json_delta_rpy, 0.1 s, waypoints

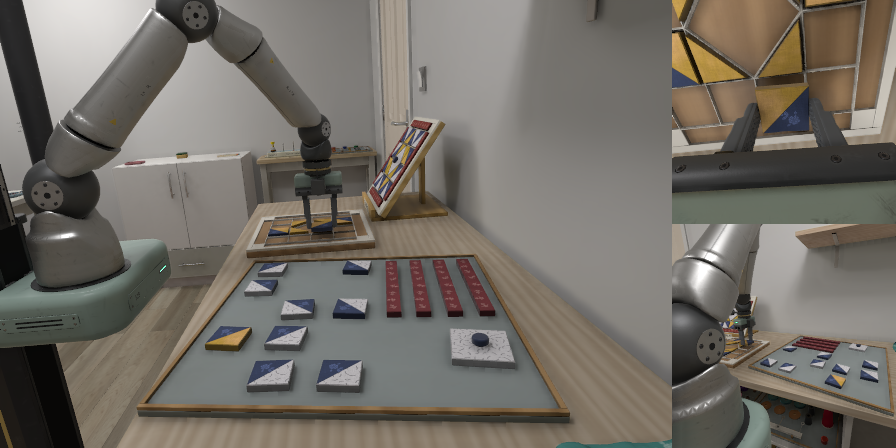R 491 245 56, 0 0 -100, 100 -4 0, 51. Base. Camera 502 -781 337, 2 96 -27, 100 -4 -7

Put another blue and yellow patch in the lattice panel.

{"arm": {"position": {"x": -0.3, "y": 1.9, "z": -7.7}, "rotation": {"roll": 0.5, "pitch": -0.2, "yaw": 1.7}, "grip": 0.44}, "base": {"forward": 0.0, "left": 0.1, "turn_left": 0.0}}
